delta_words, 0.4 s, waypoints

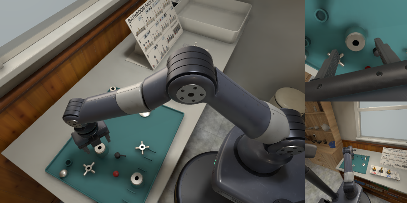R -220 673 292, 0 100 0, 83 0 56, 73. Base. Camera 749, -1 81 59, 100 2 0

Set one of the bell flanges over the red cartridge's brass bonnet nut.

R down 39 away 1 tipaway 0 B500500500
